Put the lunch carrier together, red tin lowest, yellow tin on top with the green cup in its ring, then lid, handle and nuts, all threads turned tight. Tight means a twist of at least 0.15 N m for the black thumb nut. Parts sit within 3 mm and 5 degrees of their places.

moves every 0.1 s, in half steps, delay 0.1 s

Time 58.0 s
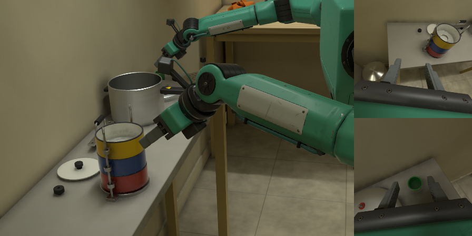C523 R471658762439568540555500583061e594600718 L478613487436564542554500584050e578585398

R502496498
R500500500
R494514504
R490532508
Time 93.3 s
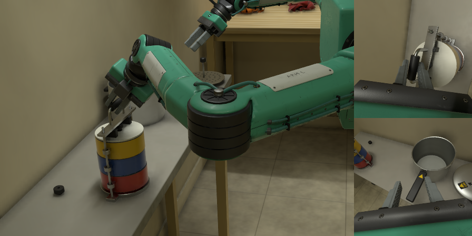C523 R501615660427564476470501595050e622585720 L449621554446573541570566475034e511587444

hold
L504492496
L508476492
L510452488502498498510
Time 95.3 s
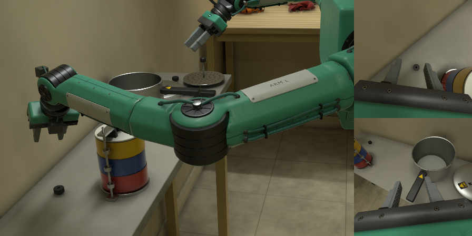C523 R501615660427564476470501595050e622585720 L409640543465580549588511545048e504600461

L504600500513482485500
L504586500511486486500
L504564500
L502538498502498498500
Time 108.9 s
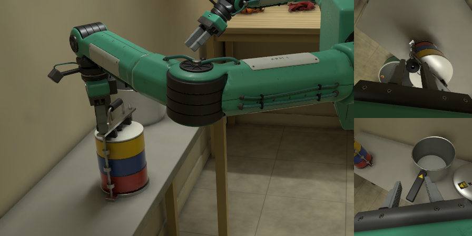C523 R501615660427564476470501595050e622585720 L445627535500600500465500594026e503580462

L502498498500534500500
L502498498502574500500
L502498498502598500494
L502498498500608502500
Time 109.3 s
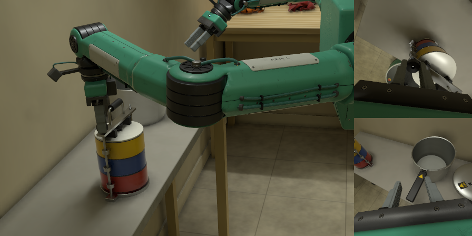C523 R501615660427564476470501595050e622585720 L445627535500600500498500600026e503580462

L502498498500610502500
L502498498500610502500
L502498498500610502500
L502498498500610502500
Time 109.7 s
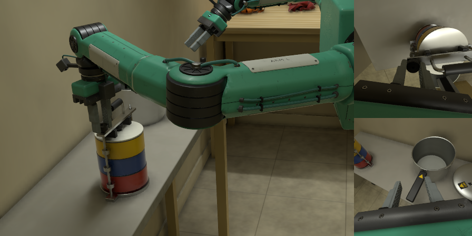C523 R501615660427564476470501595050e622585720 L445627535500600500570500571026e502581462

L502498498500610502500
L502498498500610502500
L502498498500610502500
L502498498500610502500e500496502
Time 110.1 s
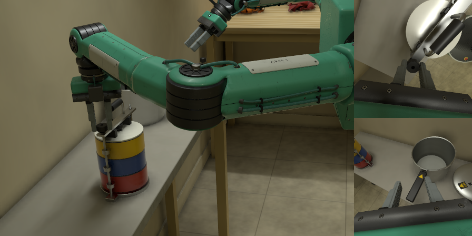C523 R501615660427564476470501595050e622585720 L445627535500600500600500490026e502582462

L502498498502610502500
L502498498502610502500
L502498498500610502500
L502498498500610502500
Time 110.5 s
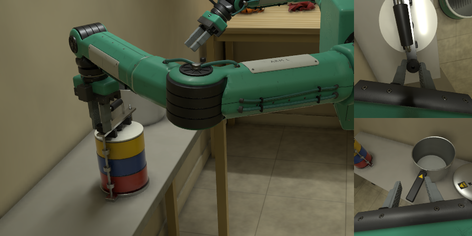C523 R501615660427564476470501595050e622585720 L445627535500600500563500422026e502581462

L504498498500610502500
L504498498500610502500
L504498498502606502500
L502498498502588500500
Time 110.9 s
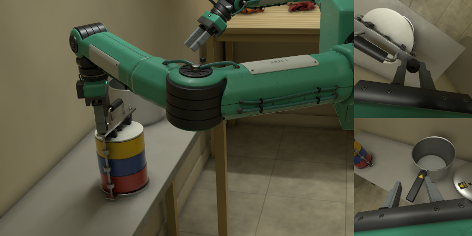C523 R501615660427564476470501595050e622585720 L445627535500600500498500400026e502582462

L502498498500566500500
L502498498500534500500
L502498498500512500500
hold
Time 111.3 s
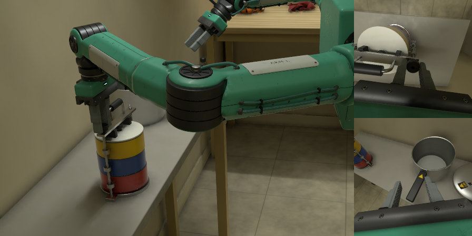C523 R501615660427564476470501595050e622585720 L445627535500600500460500408026e502582462

hold
L502498498500478500510
L502498498500452500507e500494502
L502498498500422500500
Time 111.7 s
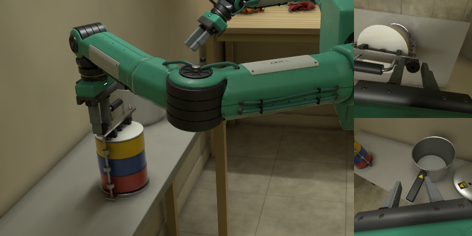C523 R501615660427564476470501595050e622585720 L445627535500600500475500403033e502582462

L502498498500402500500
L502500498500392498500
L502498496502390498500
L502498496502390500500
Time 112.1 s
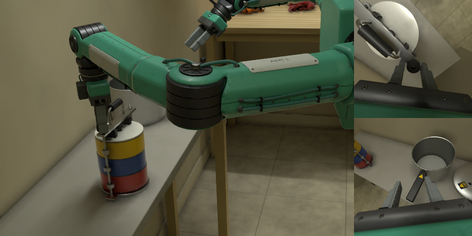C523 R501615660427564476470501595050e622585720 L445627535500600500547500412033e502581462

L502498496500392500500
L502498498500390498500
L502498498500390498500
L502500498500390500500
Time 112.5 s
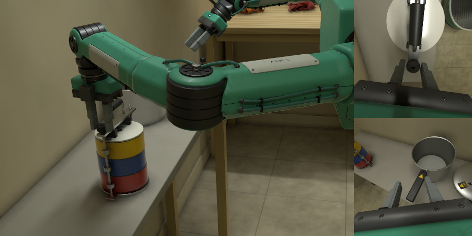C523 R501615660427564476470501595050e622585720 L445627535500600500593500462033e502581462

L502500498500390500500
L502498498500390500500e500496502
L502498498500390498500
L502498498500390498500
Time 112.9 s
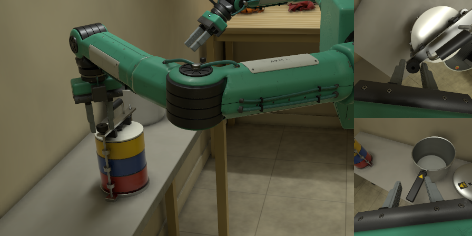C523 R501615660426564476470501595050e622585720 L445627535500600500588500548033e502581462

L502498498500390500500
L502498498500390500500
L502498496500390500500
L502498496500390498500
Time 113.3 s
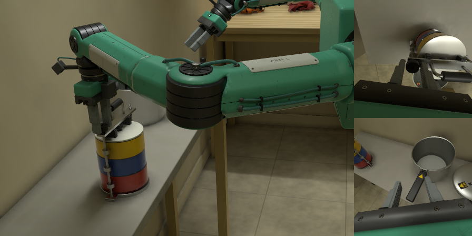C523 R501615660427564476470501595050e622585720 L445627535500600500536500593033e502581462

L502498498500394498500
L502498498500412500500
L502498498500440500488
L502498498500486500500e500496502
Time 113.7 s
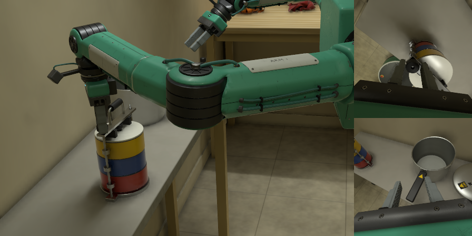C523 R501615660427564476470501595050e622585720 L445627535500600500465500594026e502581462

L502498498500534500500
L502498498500574502500
L502498498500598502495
L502498498500608502500
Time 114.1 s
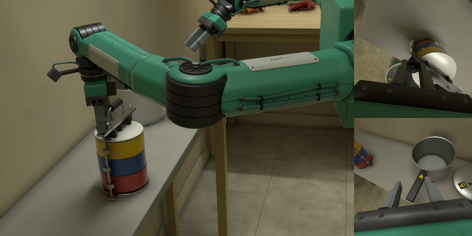C523 R501615660427564476470501595050e622584720 L445627535500600500499500600026e502581462

L504498498500610502500
L502498498500610502500
L502498498500610500500
L502498498500610502500
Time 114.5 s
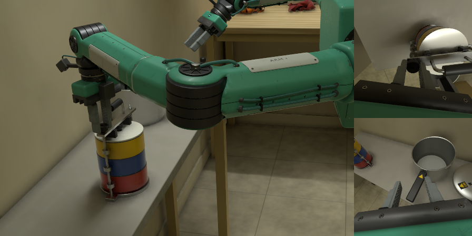C523 R501615660427564476470501595050e622584720 L445627535500600500577500564026e502581462

L502498498502610502500
L502498498500610502500
L502498498500610502500
L502498498500610502500
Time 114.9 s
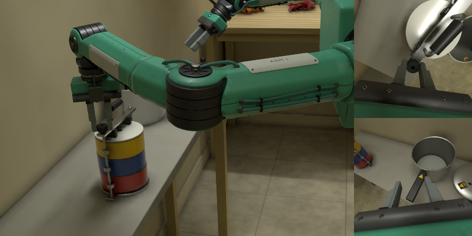C523 R501615660427564476470501595050e622584720 L445627535500600500600500491026e502582462

L502498498502610502500
L502498498502610502500e498496504
L502498498502610502500
L502498498502610502500
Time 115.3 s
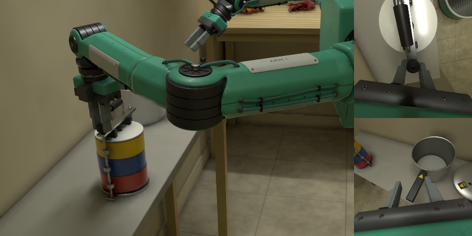C523 R501615660427564476470501595050e622584720 L445628535500600500570500429026e502581462

L502498498502610502500
L502498498502610502500
L502498498502608502500
L502498498502588502500
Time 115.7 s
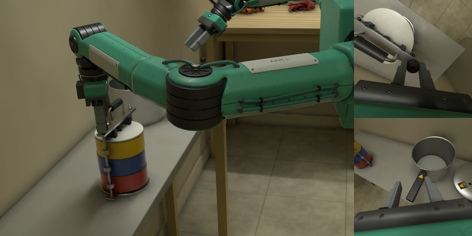C523 R501615660427564476470501595050e622584720 L445628535500600500498500400026e502582462

L502498498502564502500
L502498498500536500500
hold
hold
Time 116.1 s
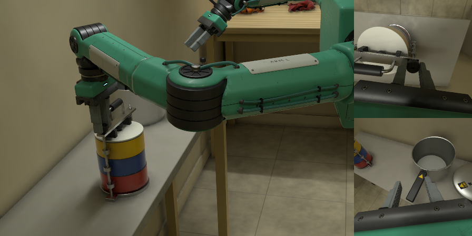C523 R501615660427564476470501595050e622584720 L445628535500600500460500408026e502582462

hold
L502498498500478500510
L502498498500452500508
L502498498500424500500
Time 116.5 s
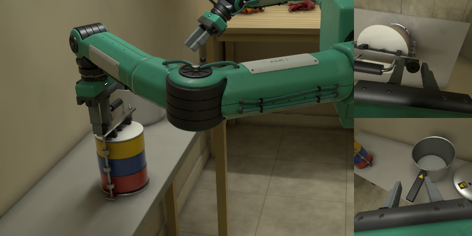C523 R501615660427564476470501595050e622584720 L445627535500600500475500403034e502582462

L502500498500402500500
L502500498502392500500e498496504
L502498498502390498500
L502496496500390498500
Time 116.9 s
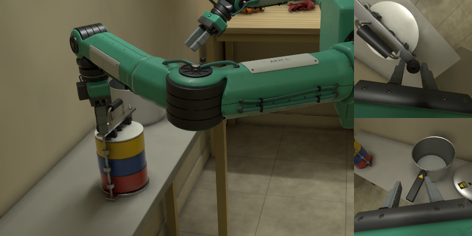C523 R501615660427564476470501595050e622585720 L445628535500600500547500412034e502581462

L502498498500392500500
L502500498500390500500
L502500498500388500500
L502498496500390498500
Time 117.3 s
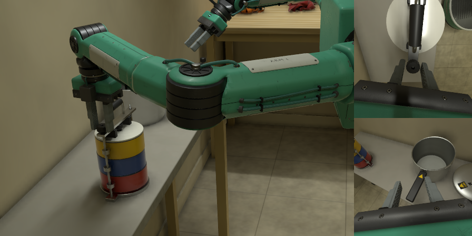C523 R501615660427564476470501595050e622585720 L445628535500600500596500471034e502581462

L502498498500390498500
L502498498500390500500
L502498498500390500500
L502498496500390500500
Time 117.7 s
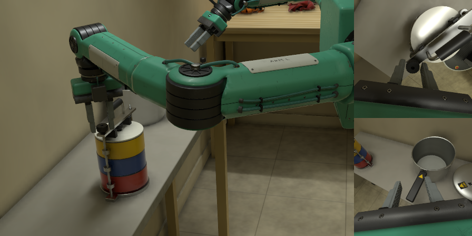C523 R501615660427564476470501595050e622585720 L445628535500600500588500548034e502582462

L502498496500390500500e500492502
L502498498500390500500
L502498498500390500500
L502498498502390498500
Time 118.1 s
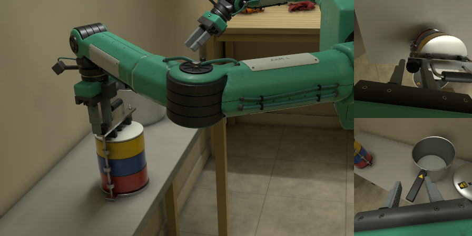C523 R501615660427564476470501595050e622585720 L445628535500600500527500596034e502580462

L502498498502394498500
L502498498500414500500
L502498498498440500488
L502498498500486500500
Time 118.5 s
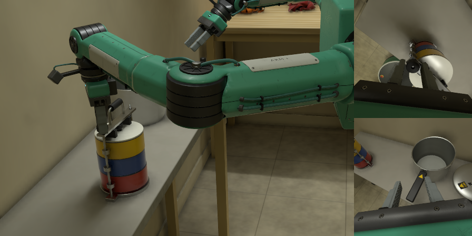C523 R501615660427564476470501595050e622585720 L445628535500600500465500594026e502580462

L502498498500532500500
L502498498500574500500
L502498498500598502494
L502498498502608502500
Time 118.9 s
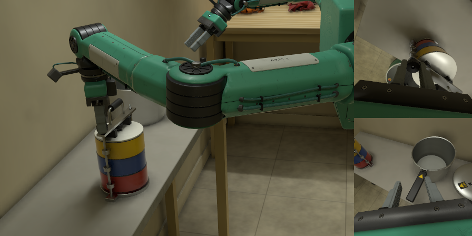C523 R501615660427564476470501595050e622585720 L445628535500600500508500600026e502581462

L502498498502610502500
L502498498502610502500
L502498498500610502500
L502498498500610500500
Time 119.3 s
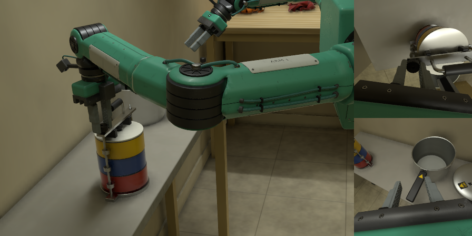C523 R501615660427564476470501595050e622585720 L445628535500600500570500571026e502581462

L502498498500610500500e498498506
L502498498500610502500
L502498498500610502500
L502498498500610502500
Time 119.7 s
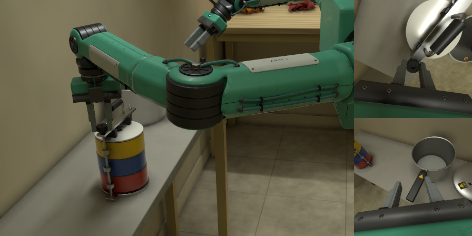C523 R501615660427564476470501595050e622585720 L445628535500600500600500500026e502581462

L502498498500610502500
L502498498502610502500
L502498498502610502500
L502498498500610502500
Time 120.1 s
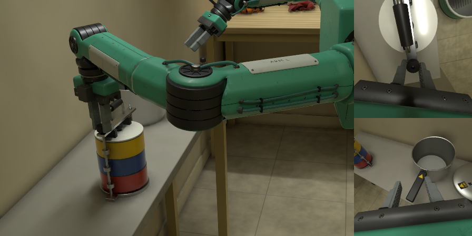C523 R501615660427564476470501595050e622585720 L445628535500600500570500429026e502582462

L502498498500610502500
L504498498500610502500
L504498498500606500500e498496506
L504498498502588500500
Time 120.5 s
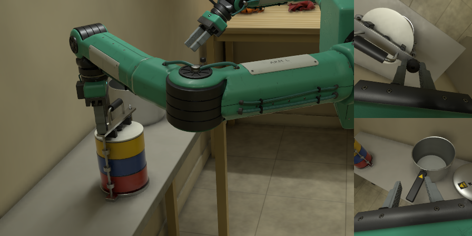C523 R501615660427564476470501595050e622585720 L445628535500600500489500401026e502582462

L502498498502564500500
L502498498500536500500
hold
hold
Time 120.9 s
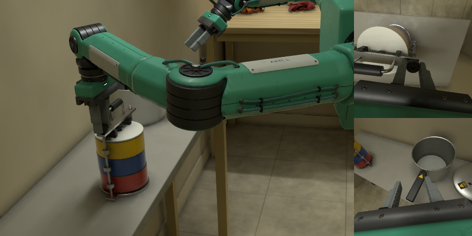C523 R501615660427564476470501595050e622585720 L445628535500600500460500408026e502582462

hold
L502498498500478500510
L502498498500452500507
L502498498500422500500
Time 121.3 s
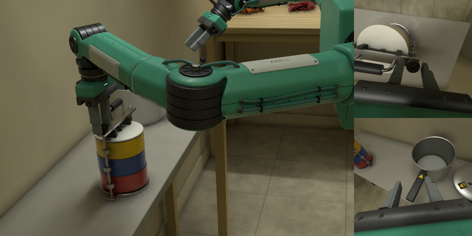C523 R501615660427564476470501595050e622585720 L445628535500600500475500403033e502582462

L502498498500402500500
L502500498502392500500
L502500498502390500500
L502498496500390498500
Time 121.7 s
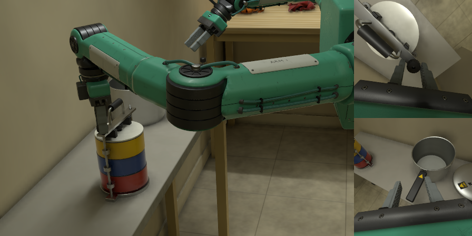C523 R501615660427564476470501595050e622585720 L445628535499600500538500407033e502582462

L502498496500390498500
L502498498500390500500e500494502
L502498498500390500500
L502496498500392500500
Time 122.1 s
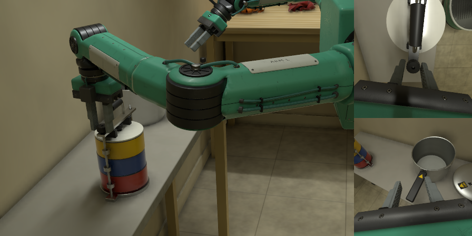C523 R501615660427564476470501595050e622585720 L445628535500600500596500472033e502581462

L502498498500392498500
L502500498502390498500
L502500498500390500500
L502498496500390500500
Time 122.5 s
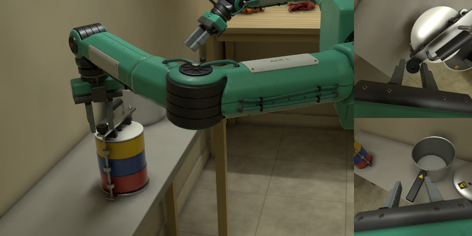C523 R501615660427564476470501595050e622585720 L445628535500600500592500539033e502581462

L502498498500390500500
L502498498500390500500
L502498498500390498500
L502498496500390498500
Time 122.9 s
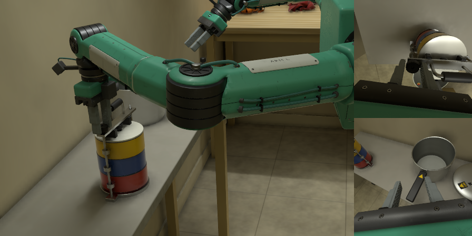C523 R501615660427564476470501595050e622585720 L445628535500600500536500593033e502581462

L502498496500394500500
L502498498500410500500e500494502
L502498498500440500489
L502498498500488500500
